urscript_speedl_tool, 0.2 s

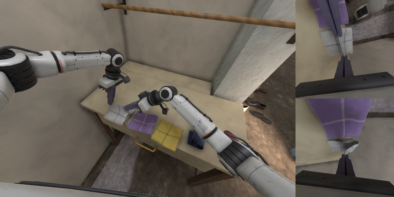R -113 489 362, -77 62 17, -42 -28 -87, 2. L -210 486 400, -26 95 -16, -41 -26 -87, 2. Base. Head 6 49. Camera 1355, 0 75 66, 100 0 0

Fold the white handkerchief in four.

speedl(in_tool([0.033, -0.073, 0.025, -0.08, 0.01, 0.07]), a=5) # right
rq_move(255) # right
speedl(in_tool([0.008, -0.070, 0.045, -0.07, -0.01, 0.04]), a=5) # left
rq_move(254) # left
set_base([0.000, 0.000, 0.00])
set_head([0.00, 0.00])
